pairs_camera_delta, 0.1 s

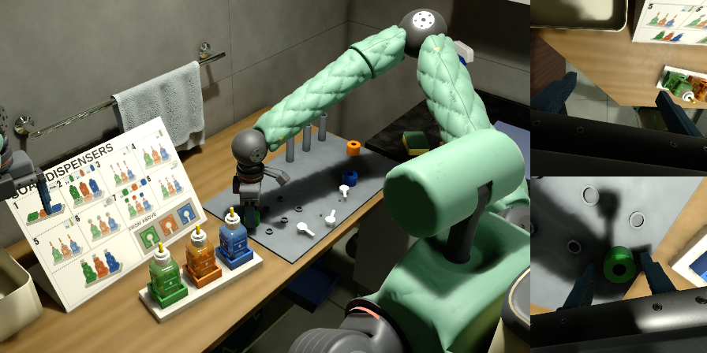R -34 99 1419, 1 81 59, -6 59 -81, 59. L -452 79 978, 1 81 59, 80 -36 49, 110. Camera 1776, -1 -81 -59

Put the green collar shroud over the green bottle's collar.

R: position x=+1 y=+5 z=+2 rotation rx=+0.1 ry=+0.0 rz=+0.1 | L: position x=+0 y=+0 z=+0 rotation rx=+0.0 ry=-0.1 rz=+0.0
